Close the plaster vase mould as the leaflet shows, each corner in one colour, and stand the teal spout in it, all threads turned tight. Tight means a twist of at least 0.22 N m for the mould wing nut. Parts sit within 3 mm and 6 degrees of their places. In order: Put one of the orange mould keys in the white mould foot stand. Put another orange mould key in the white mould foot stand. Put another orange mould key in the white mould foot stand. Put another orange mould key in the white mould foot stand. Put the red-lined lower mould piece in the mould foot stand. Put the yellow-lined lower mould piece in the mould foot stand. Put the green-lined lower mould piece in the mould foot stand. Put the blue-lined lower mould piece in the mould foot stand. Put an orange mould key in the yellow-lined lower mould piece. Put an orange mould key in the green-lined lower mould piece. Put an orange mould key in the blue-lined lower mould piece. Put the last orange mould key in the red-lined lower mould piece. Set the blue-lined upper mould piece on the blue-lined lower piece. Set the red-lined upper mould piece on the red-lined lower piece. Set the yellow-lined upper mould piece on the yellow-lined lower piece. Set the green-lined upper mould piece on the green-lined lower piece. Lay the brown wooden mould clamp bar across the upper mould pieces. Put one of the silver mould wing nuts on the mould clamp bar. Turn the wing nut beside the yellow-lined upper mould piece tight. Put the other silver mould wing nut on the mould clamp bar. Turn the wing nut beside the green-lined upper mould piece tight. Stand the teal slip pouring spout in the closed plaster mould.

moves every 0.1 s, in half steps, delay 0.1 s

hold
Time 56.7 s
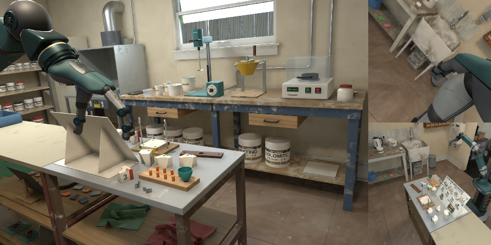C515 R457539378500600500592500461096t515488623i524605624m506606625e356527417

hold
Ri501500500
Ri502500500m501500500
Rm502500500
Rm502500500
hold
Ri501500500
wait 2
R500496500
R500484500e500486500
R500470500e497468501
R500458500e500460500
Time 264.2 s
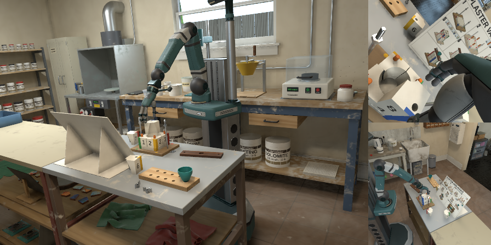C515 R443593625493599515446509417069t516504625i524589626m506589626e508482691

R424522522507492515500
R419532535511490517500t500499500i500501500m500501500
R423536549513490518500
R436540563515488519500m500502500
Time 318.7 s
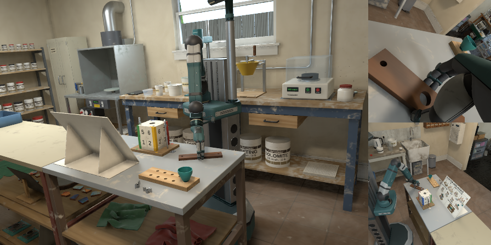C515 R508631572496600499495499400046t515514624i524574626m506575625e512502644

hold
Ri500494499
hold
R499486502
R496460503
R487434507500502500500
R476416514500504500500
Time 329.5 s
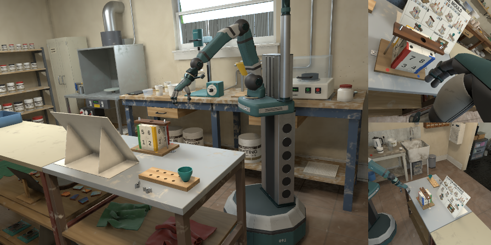C515 R491582652500600500408500461060t515509625i524584625m506585626e585484695

B509500515
B515500528
R501500498 B521500540
R501500498 B527501550
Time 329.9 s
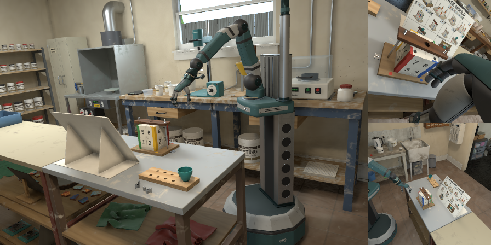C515 R490582646500600500409500458060t515509625i524584625m506585626e583484693

B531501559
R499500497 B535502565
B539502571
B541503575
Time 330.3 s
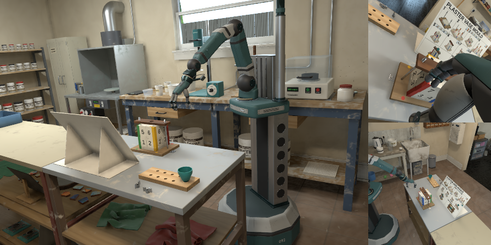C515 R489582622500600500418500443060t515509625i524584625m506585626e573484684

B543503579
B543503579
B543503578
B541503577
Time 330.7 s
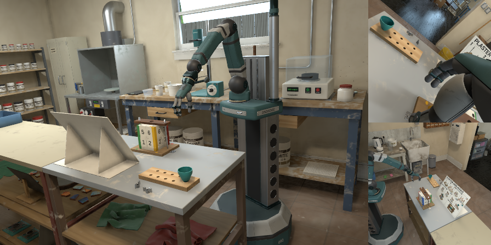C515 R493582593500600500431500428060t515509625i524584625m506585626e561484669

B540503573
B537503566
B533502559
B528502550
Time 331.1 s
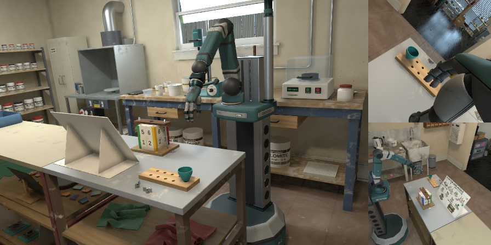C515 R506582559500600500451500413060t515509625i524584625m506585626e554484652

B523502541
B517501530
R499500502 B511501518
B505501509
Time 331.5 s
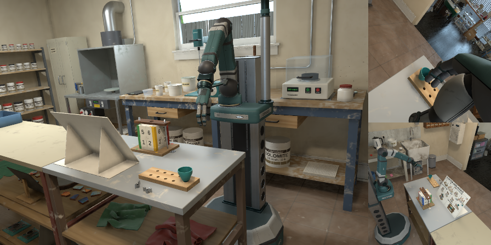C515 R516582543500600500463500407060t515509625i524584625m506585626e551484642

R499500502
hold
hold
hold
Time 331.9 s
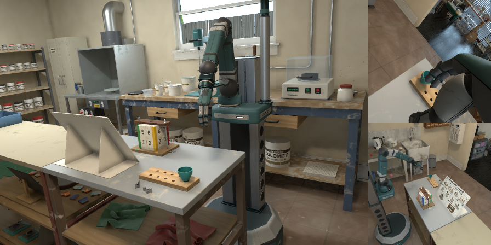C515 R517582542500600500465500407060t515509625i524584625m506585626e551484641

R487498491500502500500 B500500500
R472498480500504500500i500499500
R453516465500506500500t500504500i499497500m500497499
R437534452500508500500i500497500m500496500
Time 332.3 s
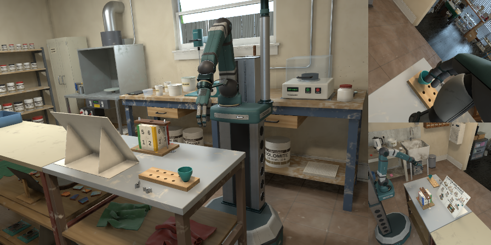C515 R515582541500600500464500407060t515509625i524584625m506585626e550484638

R427544446500508500500i500498500m500498500
R423548444499508502500t500503500i500496500m500496500
R422548443499508502500t500503500i500498500m500498500
R422548443499508502500t500504500i500496500m500496500
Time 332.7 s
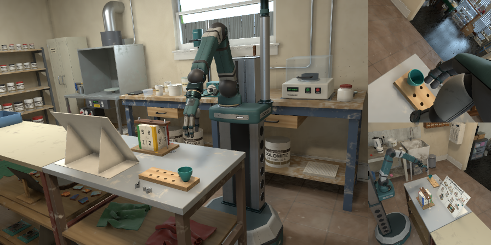C515 R499590528500600501458501409053t515513625i524581625m506581625e541491623

R422550443497508501500t500502500i500498500m500499500
R423550444497508501500t500506499i500496500m500496499
R422550446499506502500t500501500i500499500m500499500
R421550445499506502500t500504500i500498500m500497500
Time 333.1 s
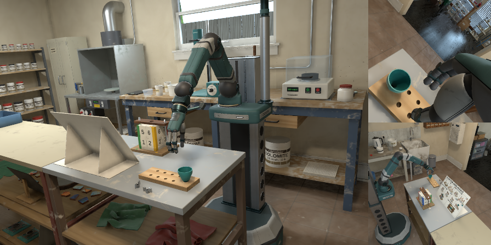C515 R483601516500600501452501412045t515517624i524577625m506578625e530504609

R423550444t500503500i500495500m500496500
R423550444496504503500t500504500m500495500
R423552444496504503500t500504500i500495500m500496500
R429552447497504501500t500502500i500499500m500499500
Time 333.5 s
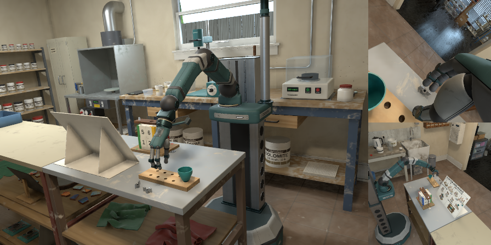C515 R466612504499600502449501414037t516521624i524572625m506573625e520522598

R445550459497504501500t500506499i500497500m500498500
R464544474t500501500i500499500m500499500
R482526488t500505499i500497499m500497499
R493508496499500502500t499498500i500501500m500499500
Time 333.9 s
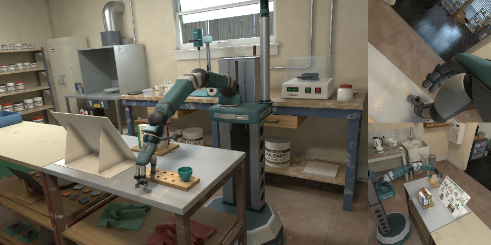C515 R455623495499600501447501415029t516526624i524569625m506571625e513544591

hold
Rm500501501
R500502500
R500516500
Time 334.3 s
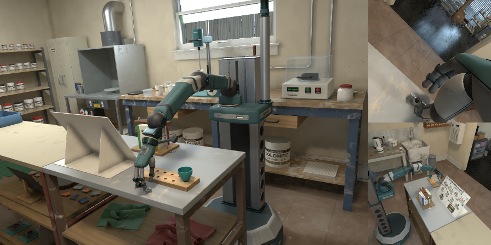C515 R454624494499600501447500415030t515524624i524570625m506570625e513545591

R500528500
R500532500
R499530502
R499518502
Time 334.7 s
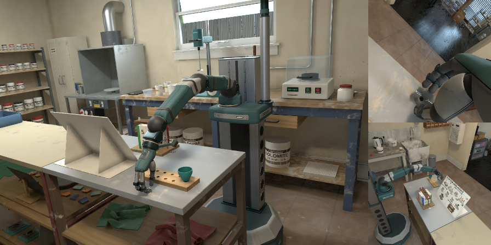C515 R454629494499600501447500415031t515524624i524570625m506570625e513548590

hold
R500500500
Rt500504500i500495500m500495500
hold
Ri500495500m500495500
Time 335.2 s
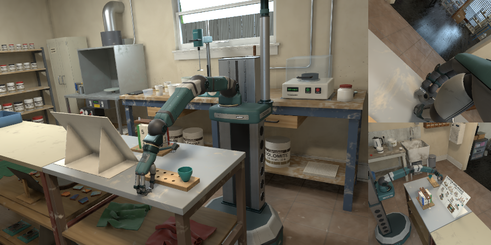C515 R453631494499600501447500415030t515524624i524569625m506569625e512550590

Rt500503501i500495500m500495500
Rt500503501i500495500m500495500
Rt500504500i500495500m500495500
Rt500506500i500495500m500495500
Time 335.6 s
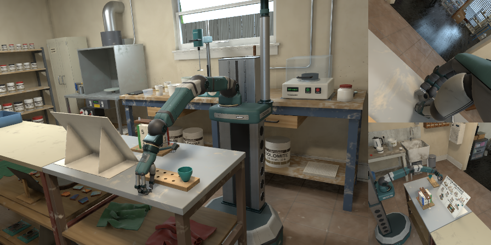C515 R454631494499600501447500415019t515528625i524562625m506562626e512550590

Rt500506500i500495500m500495500
Rt500505500i500495500m500494500
Rt500502499i500498499m500499499
Rt500506498i499498499m500498498
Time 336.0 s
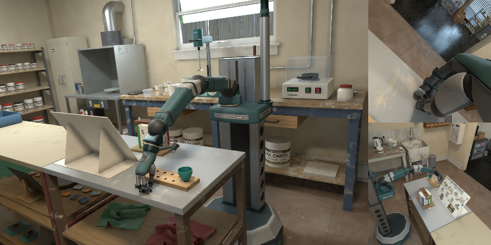C515 R454631494499600501447500415010t515533625i524557626m506558626e512550590

Rt501510497i499497499m500496498
Rt501513496i499495498m500495497
hold
Rm499494497
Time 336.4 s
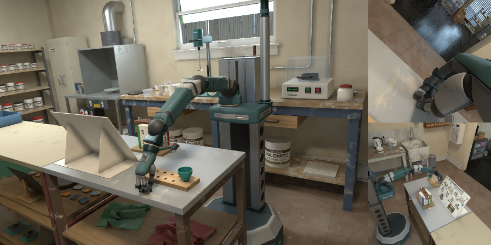C515 R454631494499600501447500415008t515534624i524557626m507558626e512550590

hold
hold
R501486503
R502474508
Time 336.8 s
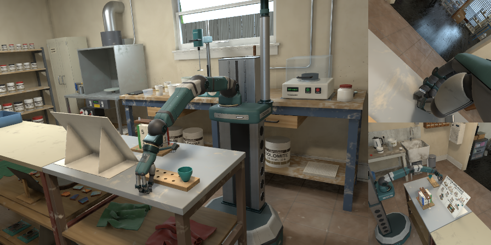C515 R454631494499600501447500415007t515535624i524557625m506558625e512550590

R503464531500502500500
R505464557500504500500
R509460580499506502500
R513462596500508500500
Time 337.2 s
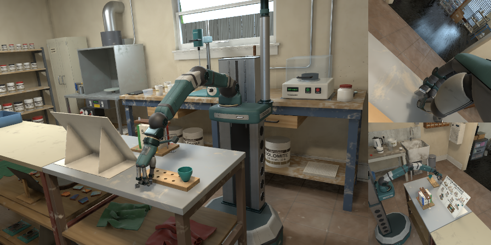C515 R454625501498600500445499416007t515535624i524557625m506557625e513537594

R514462603500508500500
R512462602500508500500
R512460602500508500500
R511460604500510500500
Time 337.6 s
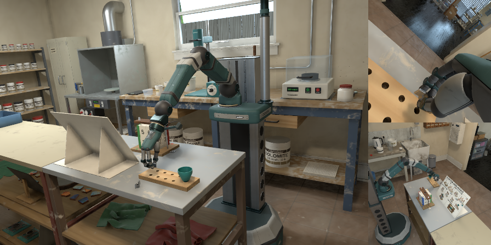C515 R457616522497600499441497420007t515535624i524557625m506557625e517515606

R511460602501510498500
R511458602503510499500
R511456602503510499500
R511456602500512500500
